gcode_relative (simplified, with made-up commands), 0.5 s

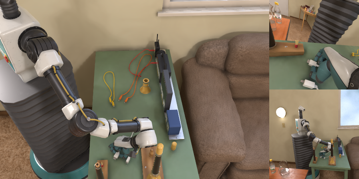R 99 -528 760, -33 2 -95, -32 94 13, 8, tips 18 30 106, 18 64 107, 6 43 74, -10 40 66, -22 39 60. Base. Camera -209 -996 1922, 43 48 -76, 76 -65 1

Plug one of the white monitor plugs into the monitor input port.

G91 G1 X-0.2 Y0.5 Z0.0 A-0.3 B0.0 C0.0 S8.2
M100 (index) -1.0 0.1 0.0
